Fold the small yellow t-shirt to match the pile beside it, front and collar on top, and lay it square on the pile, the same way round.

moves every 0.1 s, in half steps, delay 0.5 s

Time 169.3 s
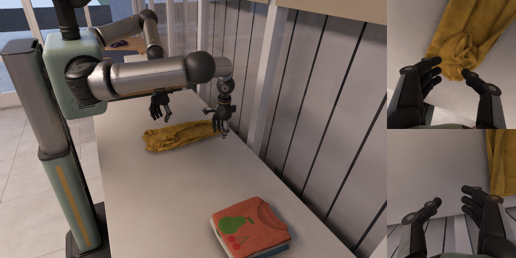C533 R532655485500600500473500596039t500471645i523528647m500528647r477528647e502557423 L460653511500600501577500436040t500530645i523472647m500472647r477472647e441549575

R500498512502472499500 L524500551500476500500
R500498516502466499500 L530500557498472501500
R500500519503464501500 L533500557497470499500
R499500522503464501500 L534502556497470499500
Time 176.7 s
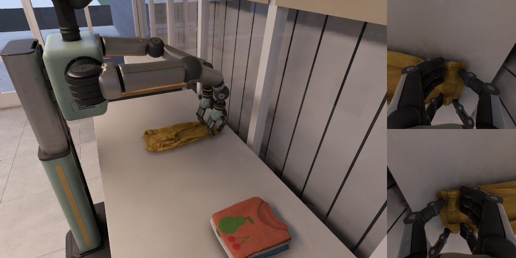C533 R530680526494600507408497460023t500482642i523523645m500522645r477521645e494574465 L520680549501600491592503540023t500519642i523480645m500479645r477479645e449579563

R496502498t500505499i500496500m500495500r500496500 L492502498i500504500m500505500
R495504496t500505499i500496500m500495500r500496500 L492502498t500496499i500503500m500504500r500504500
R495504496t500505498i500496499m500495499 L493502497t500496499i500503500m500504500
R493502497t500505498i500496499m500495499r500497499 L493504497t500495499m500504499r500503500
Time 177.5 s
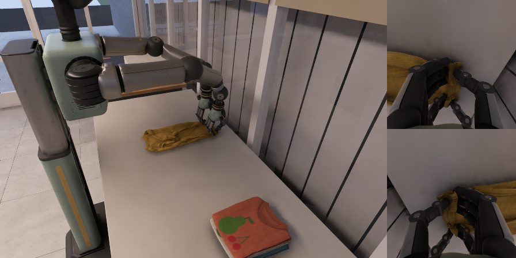C533 R528681525494600507408497460009t500489642i523514645m500515645r477513645e494573463 L518680548501600491592503540008t500512641i523489645m500486645r477488645e448579565

R492504495t500506498i500498500m500495499r500498500 L491504496r500503499
Rt500506498 L491502496m500505499
R493504497t500507497i500498499m500494499
Ri500498499r500497499 L494504499i500501500
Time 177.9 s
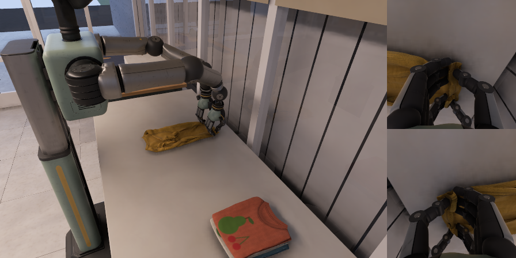C533 R528680525494600507408498460008t500489642i523512645m500514645r477511645e495573463 L517680548501600491592503540006t500511642i523491645m500487645r477489645e448579566

Lt500494498
hold
hold
Lr500503500
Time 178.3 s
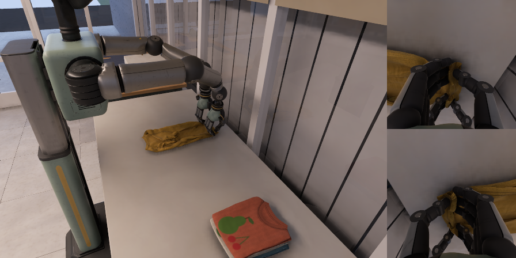C533 R527680525494600508408498460007t500489642i523511645m500514645r477510645e495572462 L517680547501600491592503540006t500511642i523492644m500487646r477490645e448578567

Li500502500
Lm500506498
Lt500493498r500503499
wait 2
R493500497498500501500 L493500497r500503499
R492492495 L492492498i500502499m500507498
R491480494i500498500e503500493 L489480497
R490468495 L488468496t500493497r500503499
R483458492499500503500t500506498m500493498 L486458492498500501500i500502500r500503499
R480452491 L480452491
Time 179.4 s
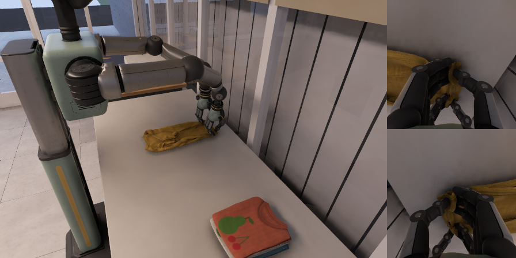C533 R527680525494600507408498460007t500489642i523510645m500514646r477509645e495572462 L517680547501600491592503540005t500510642i523493645m500487646r477491645e448578567

R479450489499500503500 L478450490499500503500r500503499
R477454489498500504500t500506498i500498500r500498500 L476454491m500508498
R474456488 L472456489498500504500t500493497
R471456487499498503500m500492498 L472458489
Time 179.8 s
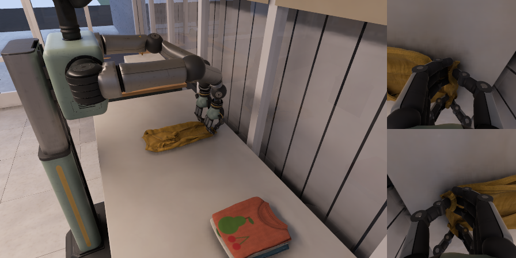C533 R525676524494600507408497460006t500491642i523510645m500514646r477508644e496569459 L515675547500600491592503540005t500510642i523494644m500487646r477492645e446574571

R469458484498498504500t500507497i500497499r500498500 L468458487499500503500r500503499
R466460483 L465460484499500503500e490468511
R462464484499500503500m500491497r500498499 L462464484498500504500i500501499e491466508
R461466482499500503500r500498499 L459468483498500504500e488472512
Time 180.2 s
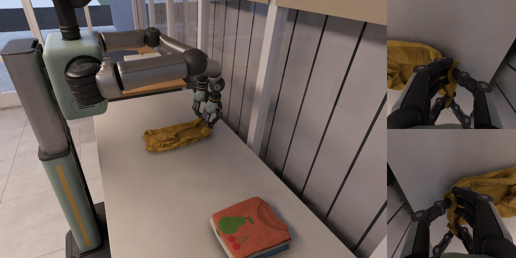C533 R521666521491599506409494460005t500491642i523509645m500514646r477508644e498562454 L510665545499600490592505539005t500510642i523494645m500487647r477492645e443568576

R461474482498500504500 L458474481
R459476483498500504500 L458476481499500503500i500501500
R456480482498500504500 L458480481499500506500e489482509
R455482481e498482485 L457482479e490474506
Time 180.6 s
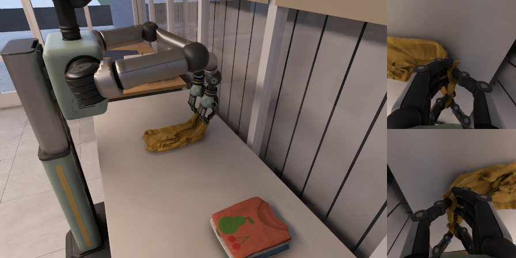C533 R514657518490599505409493459005t500491642i523508645m500514647r477507645e498556448 L504657542497599489592507539005t500509642i523495645m500487647r477492645e440560580

R458486481499500503500e498482489 L460484480499500503500t500493497e490480506
R465488484499500503500 L465488484499500503500e490492511
R475494490 L475494490e494500509
R485496495499500503500 L484498493498500501500e498502504
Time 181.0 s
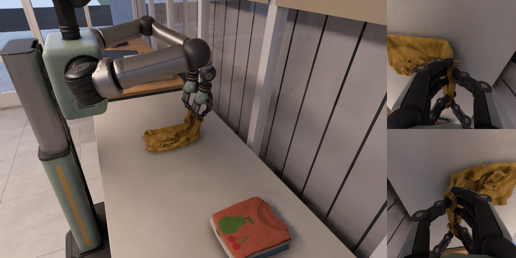C533 R505651515488599504409490459005t500491642i523508645m500514647r477507645e499553443 L495651538495599488592509539005t500509642i523495644m500487647r477492645e437556584

R492498498
R496498498
hold
hold
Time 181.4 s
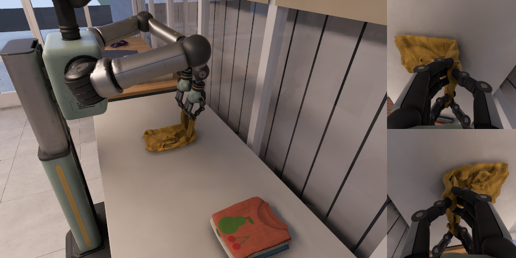C533 R497649511486599503409488459005t500491642i523508645m500514647r477507645e499550440 L486648535493599488591511539004t500509642i523495644m500487647r477492645e434553586

hold
hold
hold
R498500501 L499498498
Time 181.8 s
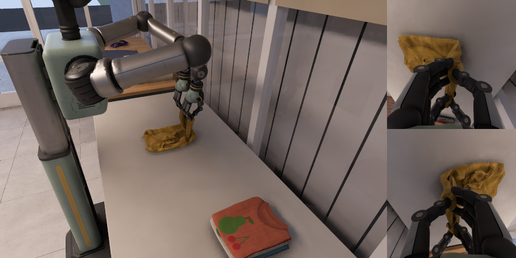C533 R496648511485599503409487459005t500491642i523508645m500514647r477507645e499550439 L486648534493599487591512539004t500509642i523495644m500487647r477492645e434553586

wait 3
R493498497 L493500497
R487498494 L488500496
R478500490 L478500490
R470502486 L470502486499500503500
R462506484498498501500 L463506482
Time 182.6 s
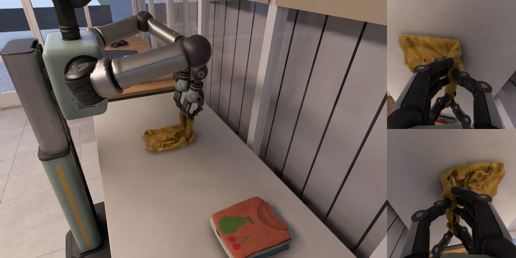C533 R496649511485599503410487459005t500491642i523508645m500514647r477507645e499550439 L486648534493599487591512539004t500509642i523495644m500487647r477492645e434553586

R461508482 L461508482
R461510482 L461510482
R459512483 L459510483498502501500
R460514485499500503500 L462512484
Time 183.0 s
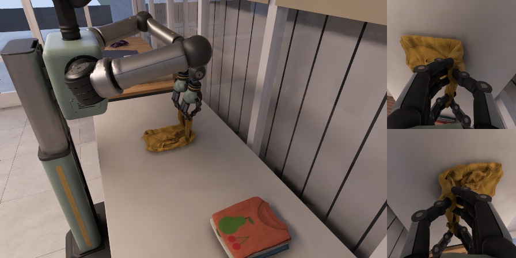C533 R492649509485599503409487459005t500491642i523508645m500514647r477507645e499550437 L482649532492599487591513539004t500509642i523495644m500487647r477492645e433554588

R462514484 L462514484499500503500
R465516484 L465518484
R465518484 L465520484
R465522484e501508502 L465522484
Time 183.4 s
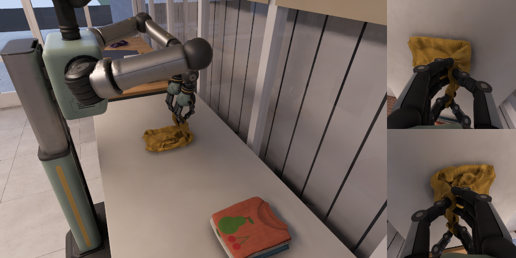C533 R484651505485599502410487459005t500491642i523508645m500514647r477507645e500552435 L474651529491599487591513539004t500509642i523495644m500487647r477492645e432556590

R466524486e502512503 L466524486499500503500e501512502
R468526487 L468526487
R468528487499500503500 L468528487
R471528487 L471528487
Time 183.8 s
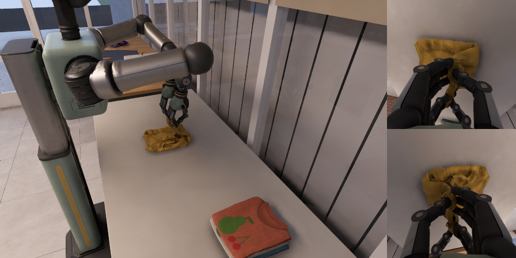C533 R476655502483599502410486459005t500491642i523508645m500514647r477507645e501555434 L466655525490599486591514539004t500509642i523495644m500487647r477492645e431559591

R477524489 L477524489
R483518492 L483516492500502500500
R490510495 L488510496
R493504497 L494504499
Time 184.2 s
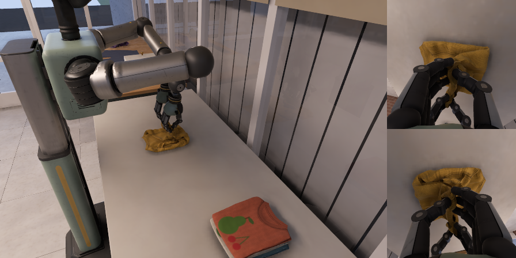C533 R469661499483598501410485459005t500491642i523508645m500514647r477507645e501558434 L459661523489598486591515539004t500509642i523495644m500487647r477492645e432562592

hold
hold
hold
R496500498 L496500498
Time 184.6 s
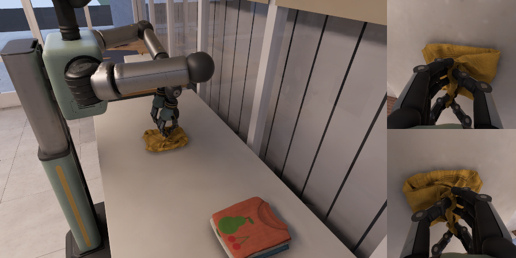C533 R466665497482598501410484459005t500491642i523508645m500514647r477507645e502561435 L455665521489598486591516538005t500509642i523495644m500487647r477492645e432565591

R492502495 L491504496
R487506494 L487508494498500501500
R484510493 L484510493
R483512492 L482510494
R483512492 L480510494
R483510492498500501500 L481512493
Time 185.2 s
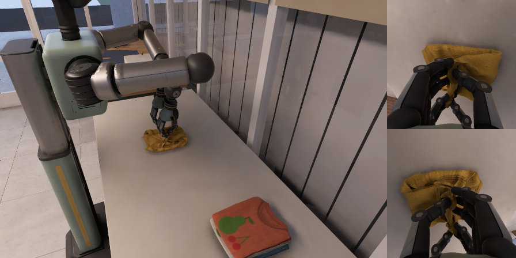C533 R465666497482598501410484459005t500491642i523508645m500514647r477507645e502562435 L455666521489598486591516538005t500509642i523495644m500487647r477492645e432566591

R481510493 L481512493
R483510492 L481512493499498503500m500509497
R483512492501500502500 L481510493
R487508494 L485508495500500500500
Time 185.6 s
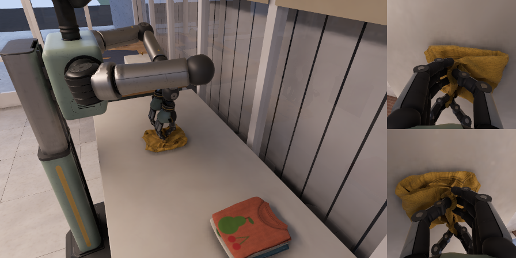C533 R462668496482598501410484459005t500491642i523508645m500514647r477507645e502564435 L452668520488598485591516538005t500509642i523495644m500487647r477492645e432568592

R490504495 L491504496r500503499
L494502499
Lt500493497
hold
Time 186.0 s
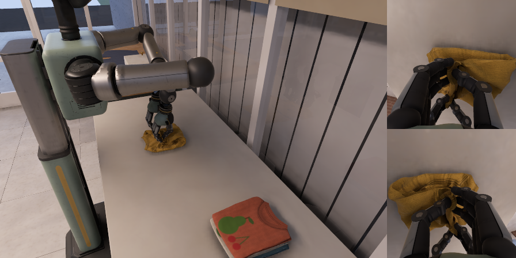C533 R459671494482598501410483459005t500491642i523508645m500514647r477507645e502567435 L448671518487598485591518539004t500509642i523495644m500487647r477492645e432571592

hold
R496500498t500505498i500500499m500493498r500501500 L496498498t500495498i500499500m500507497r500501499
R493498497t500495501i500508501m500501499r500509502 L495498496t500505501i500490502m500498499r500492501
R493498497t500483502i500516502m500511500r500518502 L493498497t500516502i500480502m500489499r500483501
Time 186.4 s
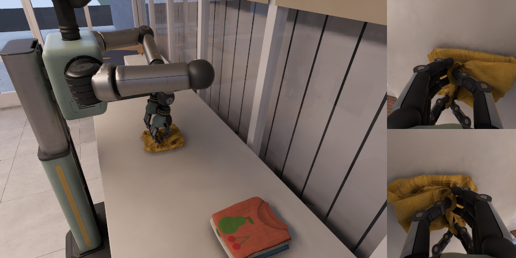C533 R457672493481598501410483459005t500491642i523508645m500514647r477507645e502567435 L446672518488598485591517538004t500509642i523495644m500487647r477493645e432571592

R493498497t500480502i500517501m500513499r500519501 L493498497t500520502i500479501m500486499r500481501
R493498497t500482502m500512500 L493498497t500517502i500485501m500488500
R493498497t500490501m500506500r500507500 L493498497
R493498497t500496500i500503500 L493498497t500504500
R493498497 L493498497i500499500
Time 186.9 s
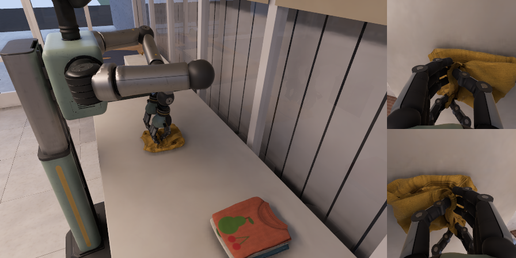C533 R456672493481598501410483459013t500486643i523516646m500517647r477515646e502567435 L446672517488598485591517538012t500514643i523487646m500484646r477485646e432571592

R493498497 L493498497
R493498497 L493498497
R493498497 L493498497
R493498497e497494507 L493498497
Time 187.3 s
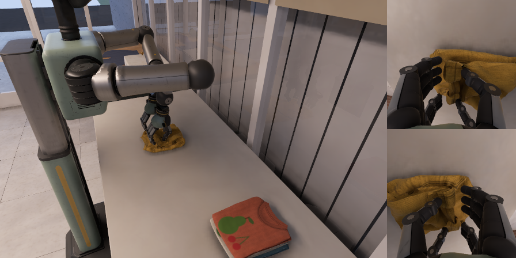C533 R455672493481598501410483459039t500471645i523527646m500528647r477528646e502567435 L445672517488598485591517538039t500529645i523472647m500472646r477472646e432571592

R493498497 L493498497
R493498497 L493496497
hold
R497498499
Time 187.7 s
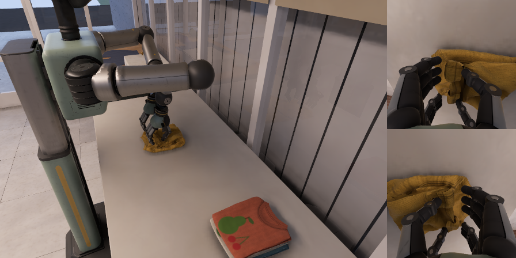C533 R454672492481598501410483459039t500471645i523528646m500528647r477528646e502568435 L444672516488598485591517538040t500530645i523472647m500472646r477472646e432572592

L497500499
hold
hold
hold
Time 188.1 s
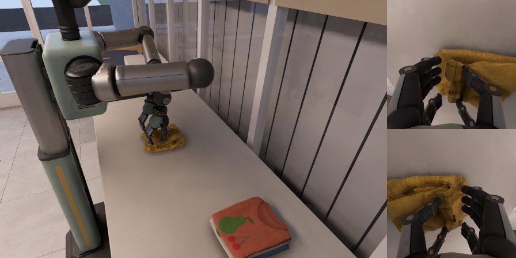C533 R453671492481598501410483459039t500471645i523528646m500528647r477528646e502567436 L443671516488598485591517538040t500530645i523472647m500472646r477472646e432571592

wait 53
R497500499 L496500498
R494500499
R491502496 L492502495
R489504493 L488504496
R486506492 L484506493e503502498
R484506493 L484506493e505498497
R482506494498500501500 L484504493e503506498
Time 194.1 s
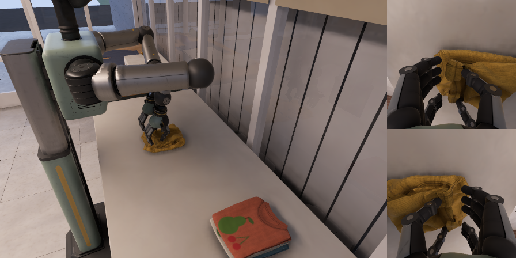C533 R453672492481598501410483459039t500471645i523528646m500528647r477528646e502567436 L442672516488598485591517538040t500530645i523472647m500472646r477472646e432572592

R484504493 L483504492499500503500e503510498
R483504492499500503500 L481504493
R483502492499500503500 L484504493499502503500
R483502492499500503500 L483504492499502503500
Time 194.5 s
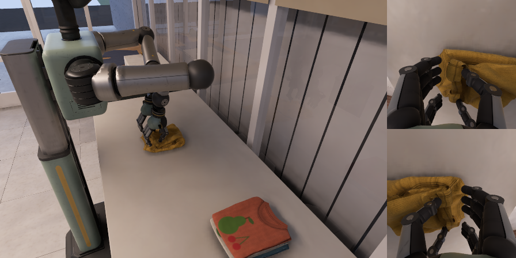C533 R451673490481598501410483459039t500471645i523528646m500528647r477528646e502568437 L440673515488598485591517538040t500530645i523472647m500472646r477472646e433572591

R482504494499500503500 L483502492498500504500
R481504493498500504500 L481502493
R481502493 L481502493499500503500
R483502492499500503500 L481502493499500503500
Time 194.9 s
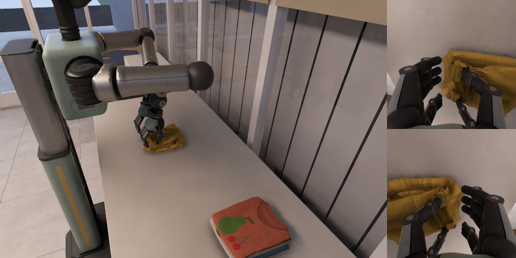C533 R447674489479598500411481459039t500471645i523528646m500528647r477528646e502570437 L436674513486598484591519538040t500530645i523472647m500472646r477472646e433574591

R483502492499500503500 L483502492499500503500
R484500493499500503500 L486502492499500503500
R485500495499500503500 L487500494499502503500
R490500495 L488498496
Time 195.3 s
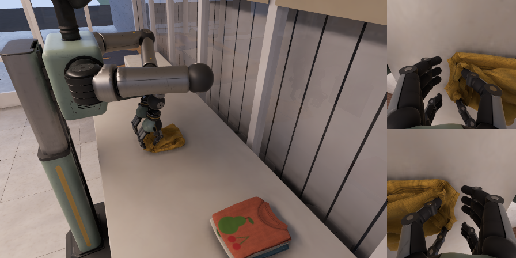C533 R444675487477597499411478459039t500471645i523528646m500528647r477528646e502571438 L433675512484597483590522537040t500530645i523472647m500472646r477472646e433575590

R493498497 L493498497498500501500
R496498498
L497500499
hold
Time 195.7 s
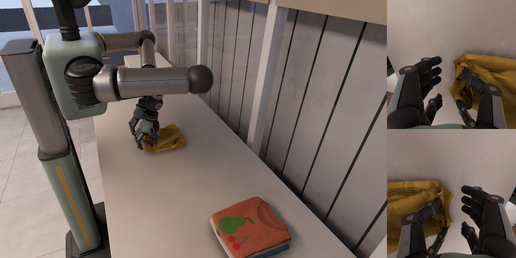C533 R441675486475597498412476459039t500471645i523528646m500528647r477528646e502573438 L430675510481597483590524537040t500530645i523472647m500472646r477472646e434577590

hold
hold
hold
R497500499t500498500i500502500m500502500r500502500 Lt500502500i500498500m500498500r500498500
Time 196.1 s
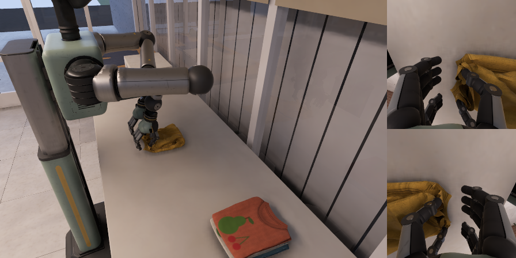C533 R440675486475597498412476460039t500471645i523528646m500528647r477528646e502573438 L429675510481597482590524537040t500530645i523472647m500472646r477472646e433577590

R494500499498500501500t500494500i500506500m500506500r500505500 L496498498t500506500i500494500m500494500r500495500
R491498496t500491500i500509500m500509500r500509500 L490498495t500509500i500491500m500491500r500492500
R487498494499500503500t500491500i500508500m500508500r500508500 L487500494499500503500t500508500i500492500m500492500r500492500
R483498492499498503500t500494500 L483500492t500506500
R481498493499498503500m500503500 L480498491499500503500
R481498493498500504500 L480496491498500504500t500503500
R481496493499500506500 L481496493499500506500
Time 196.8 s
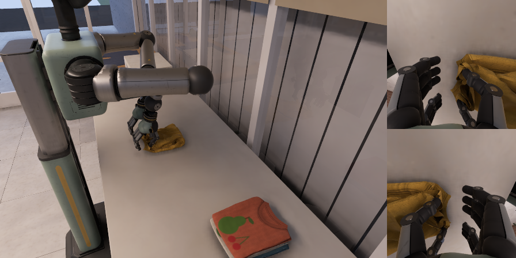C533 R439675485474597497412475460049t500466645i523533646m500532647r477532646e502573438 L428675510481597482590524537049t500534645i523467647m500467646r477467646e434577590

R485490495 L487490494
R491480496 L492480495t500500501
R493464497498500501500e502470499 L493464497
R493450497e499458498 L494450499t500499500
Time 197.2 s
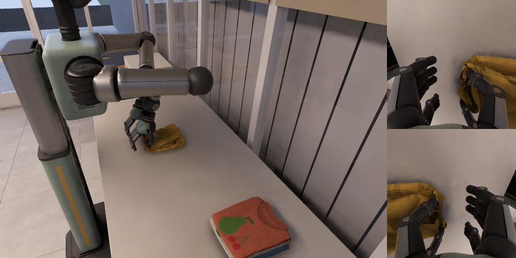C533 R436675484472596496413473459059t500461645i523537646m500538647r477537646e502574439 L425675508478596481589527536059t500539645i523462647m500462646r477462646e434578589

R494448499 L496448498
R497452499 L498454497
R504464500 L501464502
R513474502501500497500 L510472508e491470508
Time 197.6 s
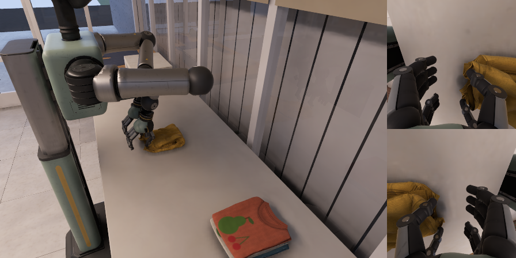C533 R433671483470595496413471459059t500461645i523537646m500538647r477537646e502572438 L423671507477595481589529536060t500540645i523462647m500462646r477462646e434576589

R522478505 L518478515502500499500
R532480506 L526480519
R542482507501500497500 L533480524502500499500
R550484509 L541482529501500497500
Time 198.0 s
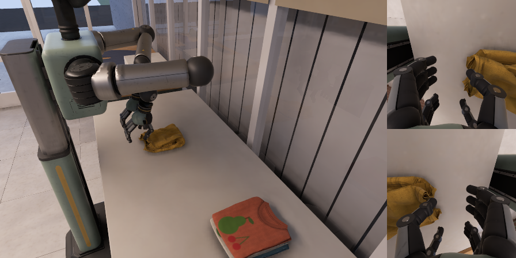C533 R434660483470595496413471460060t500461645i523537646m500538647r477537646e502564437 L423660508477596481589528536059t500539645i523462647m500462646r477462646e433569590

R556484510501500497500 L545484531501500497500
R557486512e495478484 L550486535
R559488513501500497500 L551488534503500498500
R559490513500500496500 L550492532
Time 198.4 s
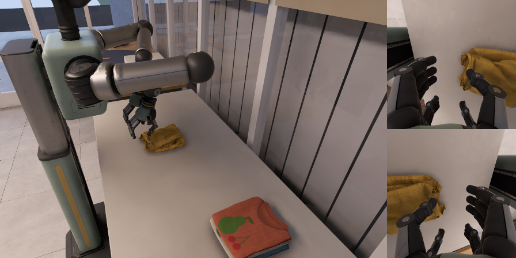C533 R441657484472596496413473459060t500461645i523537646m500538647r477537646e502560432 L429656512478596482589527537059t500539645i523462647m500462646r477462646e431563593

R555494513 L549494526
R552496513 L546496526501500497500
R548498513 L544498522
R543500516499500498500 L542500519502500499500e508492490
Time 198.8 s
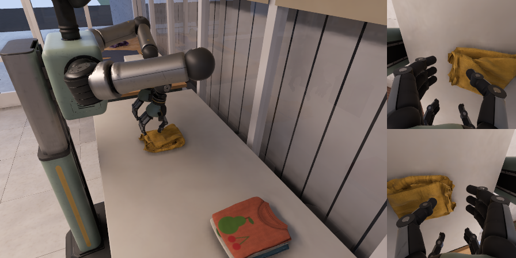C533 R453654487473596496413474459060t500461645i523537646m500538647r477537646e501555427 L439654519479596483589526537059t500539645i523462647m500462646r477462646e427560595

R542502519 L543502516e512490485
R541504522 L543504516
R541506524 L545504517501500502500
R539508525498500501500 L545506517
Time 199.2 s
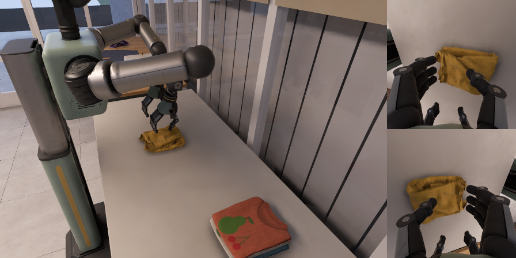C533 R465653490474597496412475459060t500461645i523537646m500538647r477537646e501554426 L450653525480597484590525537059t500539645i523462647m500462646r477462646e427558596

R539508525 L543508513
R536510525 L541510513
R530510522499500498500e497500530 L535510511
R523508519 L530508507
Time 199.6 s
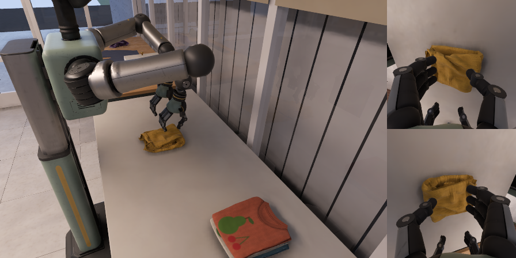C533 R475654495474597496412475459060t500461645i523537646m500538647r477537646e501554430 L460654528479597485589525537059t500539645i523462647m500462646r477462646e430557592

R519506516 L522506505
R515506512 L517506504503500501500
R510502508 L511504503
R505500504 L507502500500500500500
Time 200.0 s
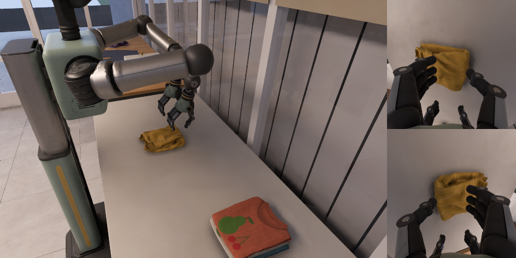C533 R483656500474596494412474460060t500461645i523537646m500538647r477537646e501555436 L470656531479596485589526537059t500539645i523462647m500462646r477462646e433558589

hold
hold
hold
R498502501498500501500 L499502498
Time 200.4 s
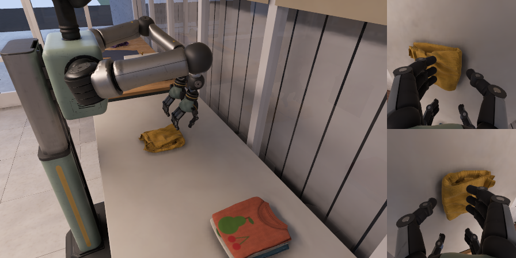C533 R487658503474596494412474460060t500461645i523537646m500538647r477537646e500556440 L474658533478597486589526537059t500539645i523462647m500462646r477462646e436559586

R500508500499500503500 L499506498499500503500
R500514500499500506500 L500514500499500506500
R500518500497500507500 L502518499497500507500
R499524503495500508500 L502522499495500508500
R499524503497500507500 L500524500495500508500
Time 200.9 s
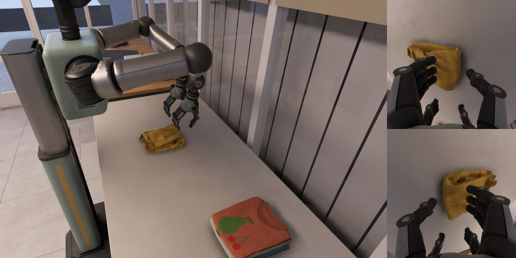C533 R487658504474596494412474460060t500461645i523537646m500538647r477537646e500556441 L475658533478596485589526537059t500539645i523462647m500462646r477462646e436559586

R499524503497500507500 L500524500497500507500
R499524503496500509500 L502524499497500507500
R499524503496500509500 L502524499495500508500
R498526501497500507500 L502524499495500508500
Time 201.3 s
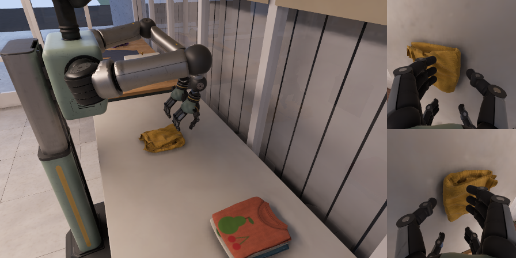C533 R488662504469595492414468461060t500461645i523537646m500538647r477537646e500559444 L475662532473595483588531537059t500539645i523462647m500462646r477462646e438562584

R499524503497500507500 L502524499498500508500
R499524503496498509500 L501524497498500508500
R501522502497498507500 L501522497497500507500
R499522503497500507500 L502522499497500507500
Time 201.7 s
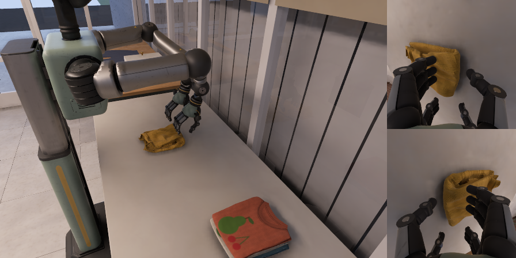C533 R488667505464593489416462461060t500461645i523537646m500538647r477537646e500564448 L476667532468593481586537536059t500539645i523462647m500462646r477462646e441567580

R498516501 L500514500496500505500
R499508498499500503500 L499508498498500504500
R497502499 L497504499
R497500499
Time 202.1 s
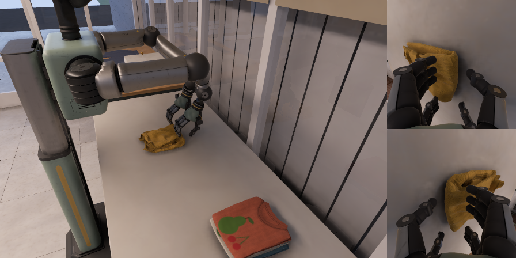C533 R488673506458590486419456462060t500461645i523537646m500538647r477537646e498569454 L476673532462590478583544535059t500539645i523462647m500462646r477462646e444571576

L497498499
hold
hold
R496500498 L497500499
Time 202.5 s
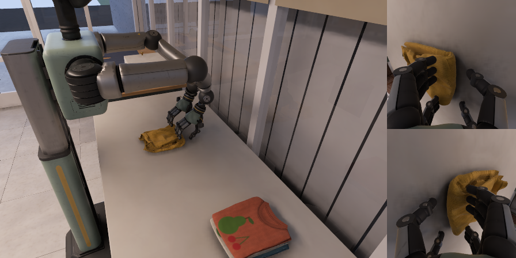C533 R488676506455588486420453462060t500461645i523537646m500538647r477537646e498571456 L477676532459588477582547534059t500539645i523462647m500462646r477462646e445574573

R496502498 L496502498
R496502498
R496502498 L496502498
R496502498
R494502499 L494502499
